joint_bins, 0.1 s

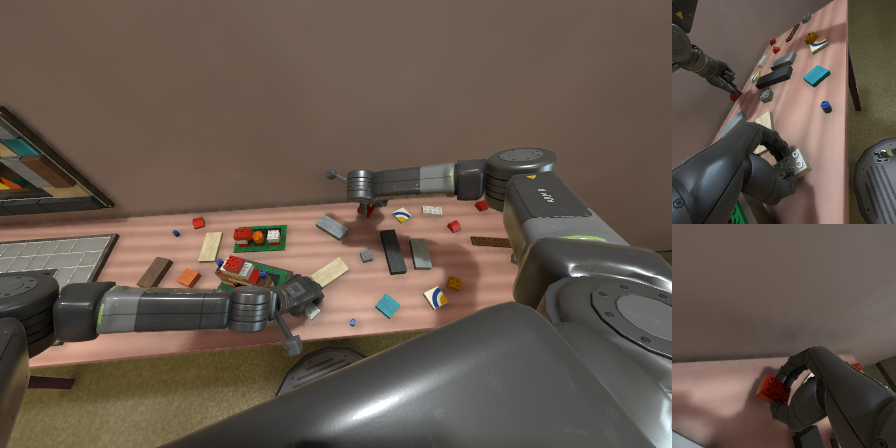R joints 68 43 -98 92 -143 83 -63, 499 -300 50, 0 0 -100, 57 -82 0, 26, tips 15 24 124, 24 65 126, 6 66 125, -10 40 61, -21 39 55. L joints 68 26 -118 117 20 -43 57, 270 -25 22, 0 0 -100, -41 91 0, 26, tips 15 -26 124, 24 -67 125, 6 -67 125, -11 -42 56, -22 -42 51. Torso joints 380. Base. Head -20 54. Camera 61 -27 662, 55 -20 -81, -34 -94 0

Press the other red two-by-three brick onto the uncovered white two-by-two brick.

130 123 128 132 129 132 127 30 128 128 128 128 128 128 128 128 128 128 128 128 128 128 128 128 128 128 128 128 128 128 30 128 128 128 128 128 128 128 128 128 128 128 128 128 128 128 128 128 128 128 128 128
